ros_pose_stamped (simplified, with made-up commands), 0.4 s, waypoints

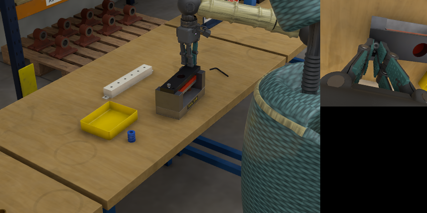R 756 -251 140, 0 0 -100, -20 98 0, 12. Base. Camera -605 1041 1051, 66 -55 -51, -65 -76 -3
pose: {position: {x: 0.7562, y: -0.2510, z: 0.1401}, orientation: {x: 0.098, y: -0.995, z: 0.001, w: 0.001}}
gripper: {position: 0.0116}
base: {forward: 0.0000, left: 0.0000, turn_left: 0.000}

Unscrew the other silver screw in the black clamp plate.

pose: {position: {x: 0.7514, y: -0.2443, z: 0.1388}, orientation: {x: 0.377, y: -0.926, z: -0.003, w: 0.000}}
gripper: {position: 0.0082}
